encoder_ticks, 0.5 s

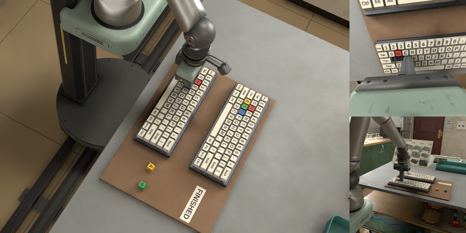R joints 75 13 51 128 -14 44 -14, 365 -174 901, 0 0 -100, -1 -100 0, 0. Torso joints 440. Camera 594 -966 2166, -15 47 -87, 88 46 10
2899,2193,2628,3507,1886,2553,1892,0,440

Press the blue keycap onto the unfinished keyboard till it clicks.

2891,2205,2620,3510,1874,2543,1899,0,440
